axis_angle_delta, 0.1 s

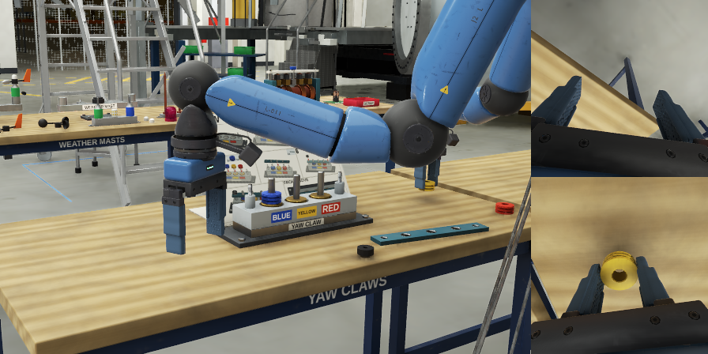R 406 -558 45, 0 0 -100, 38 93 0, 44. L 490 408 149, 0 0 -100, 0 100 0, 94. Base. Camera -67 1210 463, 47 -85 -22, -88 -48 1

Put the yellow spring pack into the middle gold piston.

right position: 1.8 4.2 2.2; rotation: 0.45 0.74 0.50 0.1; gripper: 3.4
left position: 0.0 0.1 0.0; rotation: -0.90 -0.43 0.00 0.1
base: 0.0 0.0 0.0
